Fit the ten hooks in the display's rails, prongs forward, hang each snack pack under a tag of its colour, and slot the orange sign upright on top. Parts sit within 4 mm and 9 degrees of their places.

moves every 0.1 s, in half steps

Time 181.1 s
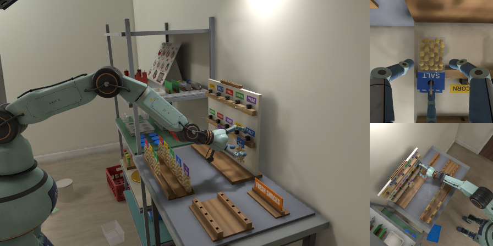C518 R553616527586537534484455588089t500451647i542525647m449530647e432540494

hold
R483500492
R461498486
R441492478
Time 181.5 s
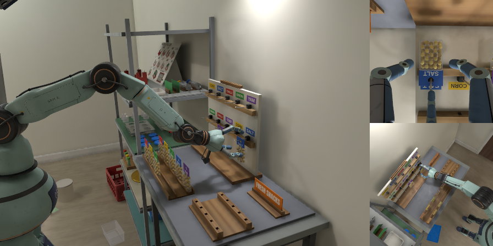C518 R547616525586537534484455588089t500451647i542525647m449530647e431536493

R429486474
R416472473
R411460476
R406448480
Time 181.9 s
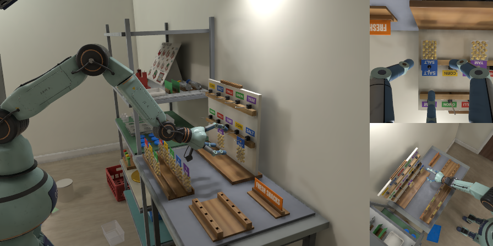C518 R529609519586537534484455588089t500451647i542525647m449530647e423520491

R407442484
R409440487
R407440491
R403442496500500500500
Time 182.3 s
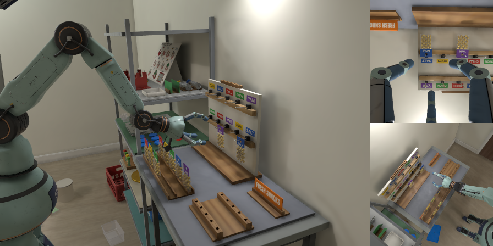C518 R508596517586537534485455588089t500451647i542525647m449530647e410503490

R402448502
R402460509
R403472518500500500500
R412494524
